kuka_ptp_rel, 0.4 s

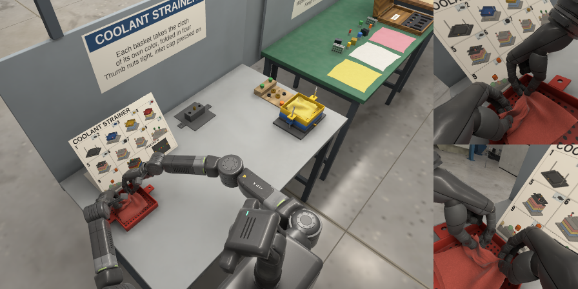R joints 89 9 -97 42 100 -37 14, 701 4 36, -4 30 -95, 93 35 7, 0, tips 16 42 123, 24 56 125, 6 56 124, -10 43 56, -22 42 51. L joints 68 16 -48 56 60 -59 10, 685 73 34, -4 -30 -95, -94 33 -7, 1, tips 16 -43 122, 23 -59 124, 6 -59 124, -10 -43 56, -22 -42 51. Torso joints 270. Base. Camera -78 285 1188, 45 -48 -75, -72 -69 0

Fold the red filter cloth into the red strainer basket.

R: PTP_REL {A1 -0.36, A2 -0.38, A3 0.54, A4 -1.21, A5 0.43, A6 -0.24, A7 -1.26}
L: PTP_REL {A1 1.24, A2 -1.73, A3 0.30, A4 -4.33, A5 0.72, A6 0.82, A7 -2.50}
L: GRIP(0.0)
